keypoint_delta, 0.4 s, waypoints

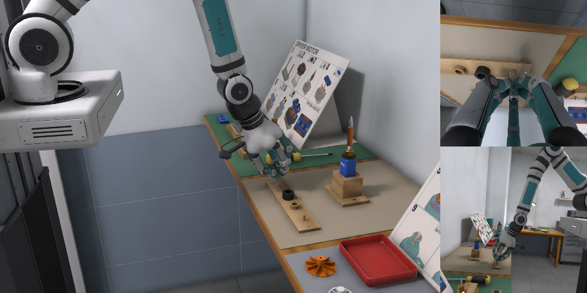R 120 494 999, 40 91 11, 54 -34 77, 13, tips 0 -14 146, 14 -4 146, 8 11 146, -9 12 146, -13 -4 146. Base. Camera 550, -2 39 92, 100 6 0

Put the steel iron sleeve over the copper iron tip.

R501486499505496512491504492t500508496i489504494m493491494r507490494l510504494 B499500500
